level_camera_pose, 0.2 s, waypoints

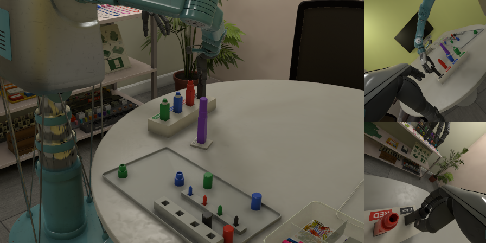R 88 622 1595, 0 100 -1, -13 1 99, 36, tips 15 22 125, 21 72 125, 4 72 125. L -97 513 1802, 19 97 -17, -71 26 66, 96, tips 15 12 123, 21 -106 124, 4 -106 125. Base. Camera 747, 1 45 89, 100 -2 0
R522656649500600499487501599036t500500500i500500500m500500500 L476628701519597483429526566096t500500500i500500500m500500500 B500500500

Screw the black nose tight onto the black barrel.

R522656649500600500456501590035m500499500
